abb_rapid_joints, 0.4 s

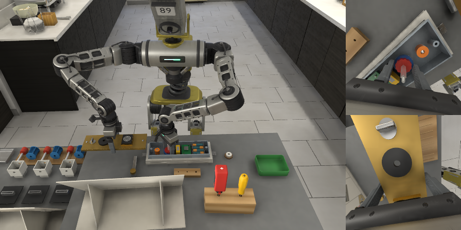R joints 97 63 -120 121 80 -68 -36, 353 -262 95, 0 0 -100, -100 -9 0, 97. L joints 82 10 -113 102 -103 69 47, 329 -12 41, -1 1 -100, -77 -64 0, 47. Torso joints 455. Base. Camera 1195 113 948, -78 -9 -62, -9 100 -3
T_ROB_R: MoveAbsJ [96.8,63.3,-120.3,121.3,79.6,-67.7,-35.8], vmax, fine, tool0;
T_ROB_R: g_MoveTo 96.8;
T_ROB_L: MoveAbsJ [82.2,9.5,-112.8,102.2,-103.2,68.8,46.7], vmax, fine, tool0;
T_ROB_L: g_MoveTo 47.3;
Set_torso [454.6];
Set_base [0.0,0.0,0.0];

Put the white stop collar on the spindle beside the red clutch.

T_ROB_R: MoveAbsJ [97.0,63.3,-120.2,121.5,79.7,-67.9,-35.8], vmax, fine, tool0;
T_ROB_R: g_MoveTo 86.7;
T_ROB_L: MoveAbsJ [86.1,11.0,-109.6,106.1,-99.5,71.9,47.2], vmax, fine, tool0;
Set_base [-0.2,0.0,0.0];
